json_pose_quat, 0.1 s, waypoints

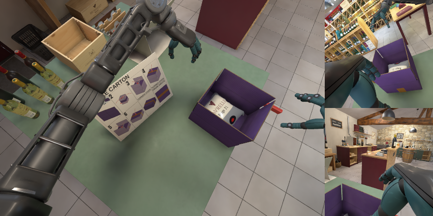R 443 -407 370, 43 39 -81, 88 -36 30, 96, tips 15 -10 123, 21 103 125, 4 104 125, -13 104 122. L 616 -18 371, -2 -8 -100, 11 99 -9, 68, tips 15 -5 124, 21 -89 125, 4 -88 125, -13 -89 122. Base. Head 8 69. Camera 215 8 830, 36 5 -93, 14 -99 0
{"right": {"position": [0.443, -0.407, 0.370], "rotation": [0.030, -0.767, -0.564, -0.305], "gripper": 0.096, "thumb": [0.015, -0.010, 0.123], "index": [0.021, 0.103, 0.125], "middle": [0.004, 0.104, 0.125], "ring": [-0.013, 0.104, 0.122]}, "left": {"position": [0.616, -0.018, 0.371], "rotation": [0.008, -0.057, -0.997, 0.043], "gripper": 0.068, "thumb": [0.015, -0.005, 0.124], "index": [0.021, -0.089, 0.125], "middle": [0.004, -0.088, 0.125], "ring": [-0.013, -0.089, 0.122]}, "base": [0.000, 0.000, 0.000], "head": [0.138, 1.200]}

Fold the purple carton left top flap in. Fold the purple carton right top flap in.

{"right": {"position": [0.421, -0.440, 0.386], "rotation": [0.042, -0.727, -0.568, -0.383], "index": [0.021, 0.104, 0.125], "ring": [-0.012, 0.105, 0.122]}, "left": {"position": [0.621, -0.031, 0.364], "rotation": [0.003, -0.087, -0.996, 0.028], "ring": [-0.013, -0.090, 0.122]}, "head": [0.124, 1.195]}
